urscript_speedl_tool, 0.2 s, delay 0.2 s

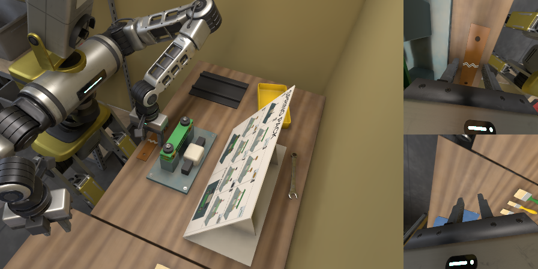R -304 656 262, 0 100 0, 98 0 22, 32. L -147 804 630, 0 100 0, -92 0 39, 54. Base. Camera 823, 2 78 63, 100 -2 0

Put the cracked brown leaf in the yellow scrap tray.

speedl(in_tool([0.000, 0.000, 0.000, 0.00, 0.00, 0.00]), a=5) # right
rq_move(180) # right
speedl(in_tool([-0.002, -0.001, 0.001, 0.00, 0.00, 0.00]), a=5) # left
rq_move(130) # left
set_base([0.000, 0.000, 0.00])
